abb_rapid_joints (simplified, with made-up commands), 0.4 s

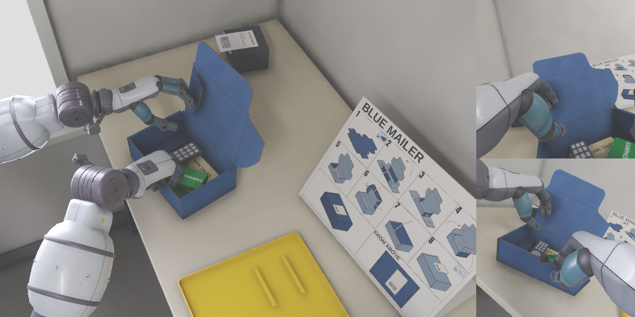R joints 20 12 -30 114 -3 -69 38, 626 0 62, 21 18 -96, 98 0 22, 0, tips 22 51 151, 28 68 154, 6 68 154. L joints 22 22 -19 102 18 -25 26, 756 111 129, 59 -43 -69, -76 0 -65, 50, tips 22 -22 154, 30 -94 155, 6 -91 154. Torso joints 554. Base. Camera 290 -752 1141, 38 51 -77, 80 -60 0
T_ROB_R: MoveAbsJ [20.2,12.4,-30.0,113.8,-3.3,-69.0,37.9], v10, fine, tool0;
T_ROB_R: g_MoveTo 0.0;
T_ROB_R: Set_thumb [21.7,51.2,151.5];
T_ROB_R: Set_index [28.4,68.3,153.7];
T_ROB_R: Set_middle [5.6,67.8,153.8];
T_ROB_L: MoveAbsJ [21.9,21.9,-19.1,102.4,18.1,-24.5,26.3], v10, fine, tool0;
T_ROB_L: g_MoveTo 49.9;
T_ROB_L: Set_thumb [21.8,-22.3,153.7];
T_ROB_L: Set_index [30.0,-94.0,154.5];
T_ROB_L: Set_middle [5.9,-91.3,154.0];
Set_torso [553.7];
Set_base [0.0,0.0,0.0];

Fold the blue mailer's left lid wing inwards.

T_ROB_R: MoveAbsJ [20.1,12.3,-30.1,112.5,-3.5,-68.2,38.1], v30, fine, tool0;
T_ROB_R: Set_thumb [24.8,75.4,140.9];
T_ROB_R: Set_index [28.7,50.8,146.3];
T_ROB_R: Set_middle [6.4,58.7,150.1];
T_ROB_L: MoveAbsJ [21.9,24.0,-19.1,104.2,20.7,-27.8,27.5], v40, fine, tool0;
T_ROB_L: g_MoveTo 52.0;
T_ROB_L: Set_thumb [21.8,-22.2,153.7];
T_ROB_L: Set_index [30.0,-92.9,154.5];
T_ROB_L: Set_middle [5.9,-96.4,155.0];
Set_torso [552.6];
